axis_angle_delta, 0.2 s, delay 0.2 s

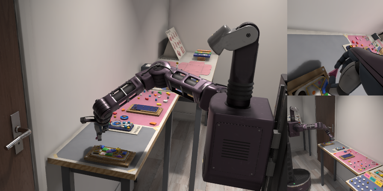R 576 -262 880, 0 0 -100, 48 -88 0, 11, tips 14 21 90, 15 54 92, 6 36 60, -8 34 53, -18 33 49. Base. Camera 99 808 1500, 24 -91 -34, -96 -27 3

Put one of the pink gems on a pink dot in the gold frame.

position: 0.0 -0.1 0.0; rotation: 0.99 0.10 0.08 0.1; gripper: 1.0; thumb: 0.0 0.1 0.0; index: 0.0 -0.2 -0.1; middle: 0.0 0.0 0.1; ring: 0.0 0.0 0.0; little: 0.0 0.0 0.0
base: -0.4 2.2 0.0
